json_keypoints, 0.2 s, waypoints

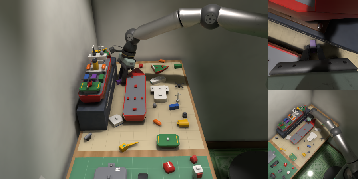R 793 -196 25, 31 15 -94, 44 -90 0, 22. Camera 660 850 649, 6 -83 -55, -100 -3 -6
{"arm": {"points": [756.5, -214.5, 138.0, 784.0, -177.4, 25.2, 802.5, -215.5, 25.2]}}

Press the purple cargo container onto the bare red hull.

{"arm": {"points": [758.3, -213.9, 130.9, 786.2, -176.9, 18.2, 804.7, -214.9, 18.2]}}
